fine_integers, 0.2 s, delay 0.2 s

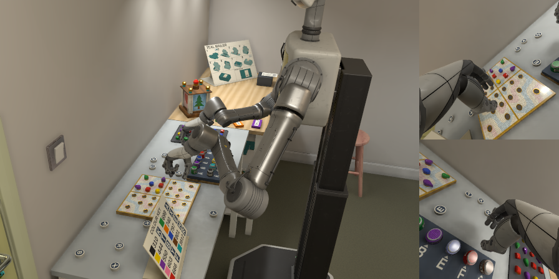R 512 -187 86, 0 0 -100, 100 0 0, 38, tips 14 23 134, 26 78 135, 6 78 135, -11 43 71. L 485 158 141, 1 -1 -100, -98 18 -1, 37, tips 14 -24 134, 26 -78 135, 7 -78 135, -11 -44 71. Base. Camera 159 1407 990, 14 -87 -47, -98 -19 4
51248,-18735,8570,-22200,-22219,40,3840,1413,2347,13396,2575,7789,13521,644,7825,13531,-1063,4324,7104,48495,15752,14109,20110,-24132,141,3736,1422,-2396,13382,2560,-7755,13544,690,-7751,13519,-1096,-4361,7096,0,0,0

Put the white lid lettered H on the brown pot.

60273,-19099,7075,-22216,-22226,8,3807,1421,2442,13416,2579,7753,13520,639,7816,13526,-1067,4372,7047,48532,15746,14088,20110,-24136,130,3739,1423,-2359,13384,2560,-7774,13541,687,-7803,13517,-1096,-4361,7106,-3,-2,1
